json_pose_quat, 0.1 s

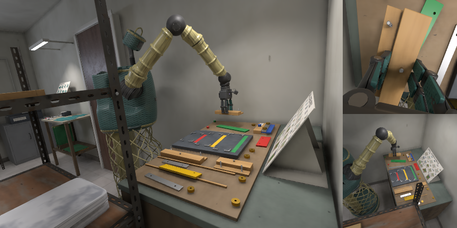R 745 -118 136, 2 0 -100, -65 -76 -1, 45. Camera 563 -1425 404, -17 97 -19, 98 15 -12
{"arm": {"position": [0.745, -0.118, 0.136], "rotation": [0.003, -0.939, 0.345, -0.008], "gripper": 0.045}}

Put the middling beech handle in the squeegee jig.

{"arm": {"position": [0.716, -0.173, 0.138], "rotation": [0.000, -0.889, 0.458, -0.004], "gripper": 0.035}}
